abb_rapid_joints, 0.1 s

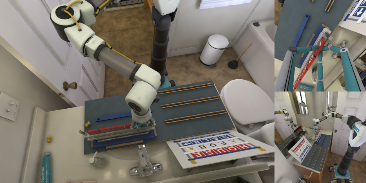R joints 92 65 -105 100 88 -77 50, 553 -432 243, 0 0 -100, 96 -27 0, 2, tips 0 -12 198, 4 3 197, -4 3 196. Torso joints 539. Base. Camera 737 -507 945, -45 16 -88, 42 90 -5
MoveAbsJ [92.4,65.5,-104.8,99.8,88.3,-77.5,50.1], vmax, fine, tool0;
g_MoveTo 2.0;
Set_thumb [0.0,-11.8,198.0];
Set_index [4.1,2.9,196.5];
Set_middle [-4.4,2.9,196.4];
Set_torso [538.7];
Set_base [0.0,0.0,0.0];

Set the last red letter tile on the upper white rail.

MoveAbsJ [92.3,65.4,-104.8,99.8,88.3,-77.4,50.1], vmax, fine, tool0;
g_MoveTo 28.9;
Set_thumb [0.0,15.7,186.1];
Set_index [-9.9,-18.1,185.5];
Set_middle [9.6,-17.1,186.4];
Set_base [0.1,0.1,0.0];
